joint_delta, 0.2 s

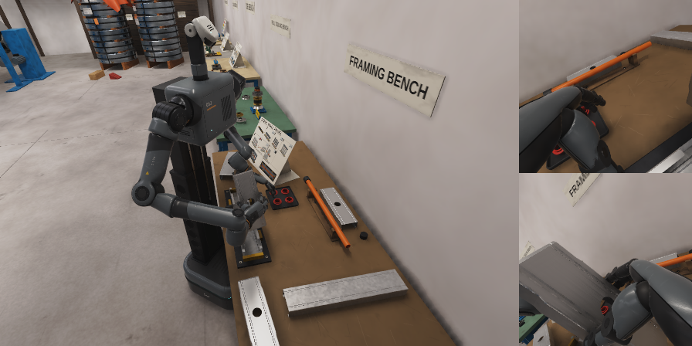R joints -4 42 -16 100 121 -79 -21, 336 -132 227, -67 68 -29, 68 72 12, 83, tips 17 -2 124, 28 98 126, 6 98 125, -17 98 121. L joints -31 19 -44 125 139 63 -94, 297 36 107, 19 -25 -95, -83 -55 -2, 96, tips 17 18 120, 30 -111 121, 6 -112 122, -18 -112 118. Torso joints 808. Base. Camera 809 -873 984, -41 71 -57, 88 47 -3

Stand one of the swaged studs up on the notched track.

R489485508456553467518485t503546496i499478503m500484500r499493501 L500500500500499500500500t500500500i500501501m500501501r501500500
